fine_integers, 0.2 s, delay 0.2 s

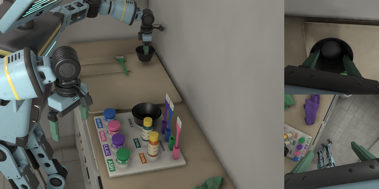R 340 -438 441, 0 0 -100, -42 -91 0, 110. L 415 672 83, 0 0 -100, 23 -97 0, 68. Base. Camera 644 -1296 1194, -10 81 -58, 99 15 4
34011,-43843,44122,30660,-6783,-6,11000,41500,67225,8274,-31166,-3640,-51,6836,0,0,0

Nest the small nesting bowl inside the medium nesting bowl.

34037,-43872,44090,30662,-6784,-10,11000,43017,57723,10089,-31164,-3637,-39,7130,-6,-14,0
